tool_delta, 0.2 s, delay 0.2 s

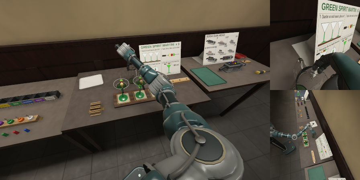R -24 446 694, -12 98 13, 74 0 68, 69, tips 15 4 124, 24 88 126, 6 88 125, -10 43 56, -22 41 51. Base. Head -38 46. Camera 1419, 0 72 69, 100 0 0

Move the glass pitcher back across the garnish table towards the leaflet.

R500500500500500500504t500497500i500503500m500503500r500500499l500500500 B500500500 E501500
